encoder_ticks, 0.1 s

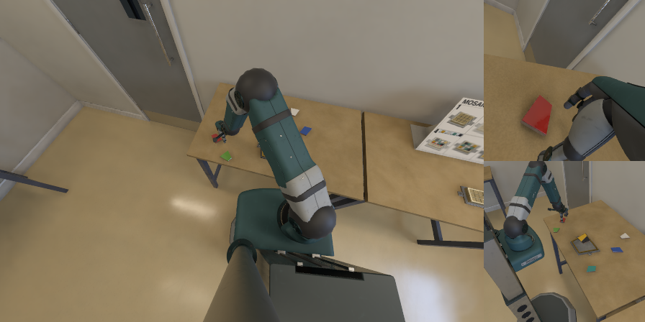R joints -35 54 106 -18 5, 514 346 48, -1 6 -100, 85 52 2, 52, tips 15 1 125, 15 93 126, 6 44 74. Torso joints 771. Base. Head 5 66. Camera -1 179 849, 41 4 -91, 9 -100 0
1644,2661,3257,1841,2107,52,15,1,125,15,93,126,6,44,74,771,0,0,2048,2107,2797

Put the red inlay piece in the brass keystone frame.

1616,2684,3207,1868,2107,52,15,2,125,15,93,126,6,44,74,771,0,0,2048,2107,2797
